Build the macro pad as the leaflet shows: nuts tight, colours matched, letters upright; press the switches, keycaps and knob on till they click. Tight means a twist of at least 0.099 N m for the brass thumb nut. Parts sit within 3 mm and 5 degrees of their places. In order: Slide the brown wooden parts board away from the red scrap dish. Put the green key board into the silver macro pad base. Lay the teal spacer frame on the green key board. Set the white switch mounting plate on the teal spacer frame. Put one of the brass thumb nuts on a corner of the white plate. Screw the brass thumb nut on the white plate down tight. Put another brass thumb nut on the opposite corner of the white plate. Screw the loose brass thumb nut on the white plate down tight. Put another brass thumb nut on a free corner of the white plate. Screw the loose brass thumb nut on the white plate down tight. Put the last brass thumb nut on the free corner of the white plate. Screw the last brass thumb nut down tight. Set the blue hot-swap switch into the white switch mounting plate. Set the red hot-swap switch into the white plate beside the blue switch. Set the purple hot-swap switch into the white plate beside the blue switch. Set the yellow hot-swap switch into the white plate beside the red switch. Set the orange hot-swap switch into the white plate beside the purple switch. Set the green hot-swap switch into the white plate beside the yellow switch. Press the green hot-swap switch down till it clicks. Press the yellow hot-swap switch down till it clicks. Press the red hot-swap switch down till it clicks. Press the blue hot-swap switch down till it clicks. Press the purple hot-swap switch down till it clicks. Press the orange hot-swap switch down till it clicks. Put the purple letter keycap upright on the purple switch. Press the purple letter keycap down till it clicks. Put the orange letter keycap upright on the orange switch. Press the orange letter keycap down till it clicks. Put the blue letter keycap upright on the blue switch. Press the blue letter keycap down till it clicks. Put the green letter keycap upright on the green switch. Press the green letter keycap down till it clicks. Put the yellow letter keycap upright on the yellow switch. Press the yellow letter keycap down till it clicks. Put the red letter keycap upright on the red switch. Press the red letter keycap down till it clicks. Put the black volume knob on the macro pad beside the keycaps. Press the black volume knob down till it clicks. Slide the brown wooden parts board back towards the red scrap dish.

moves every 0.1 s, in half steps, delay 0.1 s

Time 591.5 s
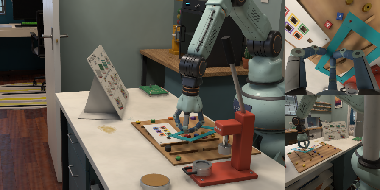C515 R544631615498600504565504424013t500474634i507505633m494505633e583507662

R496494550
R492498578
R490498601
R490498615
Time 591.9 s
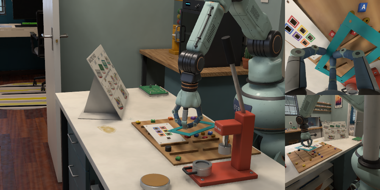C515 R543629625498600504565504424013t500474634i507505633m494505633e583503667

R490498622
R491498625501504498500
R490498627501508498500
R490498622501518498500
